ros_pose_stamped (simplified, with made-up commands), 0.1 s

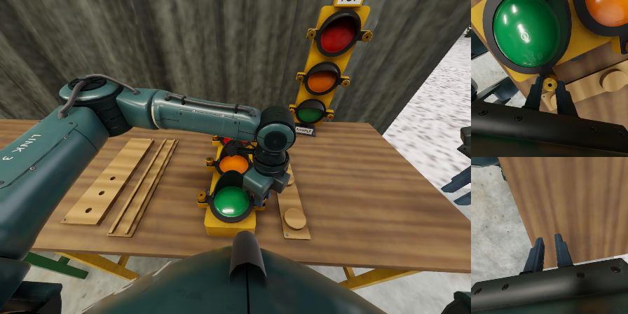R 319 -448 1023, 0 0 -100, 100 0 0, 20. L 336 -54 948, -1 -1 -100, 78 -63 0, 23. Base. Head 3 44. Camera 111 3 1307, 72 4 -69, 5 -100 0
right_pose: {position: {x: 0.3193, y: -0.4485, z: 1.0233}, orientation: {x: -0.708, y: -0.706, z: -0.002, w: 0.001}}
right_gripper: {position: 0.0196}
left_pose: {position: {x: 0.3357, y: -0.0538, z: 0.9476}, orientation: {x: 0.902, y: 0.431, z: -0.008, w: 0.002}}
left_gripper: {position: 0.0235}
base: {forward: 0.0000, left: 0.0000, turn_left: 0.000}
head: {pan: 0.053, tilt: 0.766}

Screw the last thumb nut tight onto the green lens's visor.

right_pose: {position: {x: 0.3197, y: -0.4477, z: 1.0234}, orientation: {x: -0.708, y: -0.706, z: -0.001, w: 0.001}}
left_pose: {position: {x: 0.3389, y: -0.0493, z: 0.9476}, orientation: {x: 0.979, y: 0.202, z: -0.002, w: -0.002}}
left_gripper: {position: 0.0000}
base: {forward: 0.0001, left: 0.0000, turn_left: 0.000}
